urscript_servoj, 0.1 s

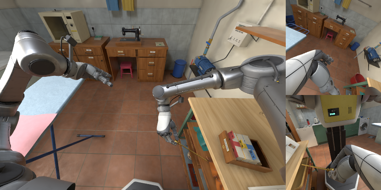R joints 89 35 -96 111 137 -84 -59, 361 -111 893, -30 -59 -75, -89 45 0, 3, tips 16 36 134, 17 61 136, 7 49 67, -11 47 59. L joints 32 63 6 130 -105 92 -74, 498 224 1120, 21 -75 -62, -80 -50 34, 104, tips 9 10 133, 25 -112 135, 6 -113 135, -11 -113 131. Torso joints 691. Base. Camera 137 14 1394, 71 11 -69, 15 -99 0
servoj([1.5491, 0.6104, -1.6722, 1.9350, 2.3972, -1.4739, -1.0274]) # right
rq_move(247) # right
set_thumb([0.016, 0.036, 0.134]) # right
set_index([0.017, 0.061, 0.136]) # right
set_middle([0.007, 0.049, 0.067]) # right
set_ring([-0.011, 0.047, 0.059]) # right
servoj([0.5591, 1.1056, 0.1064, 2.2702, -1.8361, 1.6068, -1.2866]) # left
rq_move(0) # left
set_thumb([0.009, 0.010, 0.133]) # left
set_index([0.025, -0.112, 0.135]) # left
set_middle([0.006, -0.113, 0.135]) # left
set_ring([-0.011, -0.113, 0.131]) # left
set_torso([0.691])
set_base([0.000, 0.000, 0.0000])

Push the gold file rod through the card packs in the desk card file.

servoj([1.5254, 0.6014, -1.7173, 1.8957, 2.3121, -1.5833, -1.1503]) # right
rq_move(255) # right
set_thumb([0.020, 0.060, 0.125]) # right
set_index([0.021, 0.038, 0.126]) # right
set_middle([0.007, 0.048, 0.068]) # right
set_ring([-0.011, 0.047, 0.060]) # right
servoj([0.5440, 1.1018, 0.1072, 2.2754, -1.8447, 1.5993, -1.2905]) # left
set_torso([0.696])
set_base([0.000, 0.000, 0.0005])
